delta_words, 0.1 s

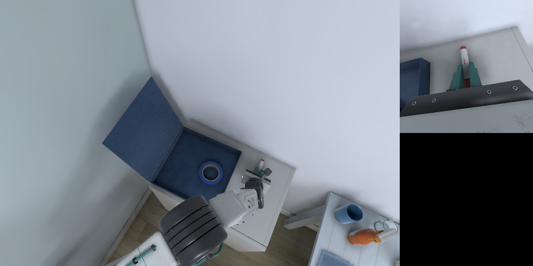R 274 1026 326, 34 66 67, 89 0 -45, 14. Camera 1048, 1 89 45, 100 -1 0

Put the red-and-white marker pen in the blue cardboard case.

R left 8 up 22 close 14
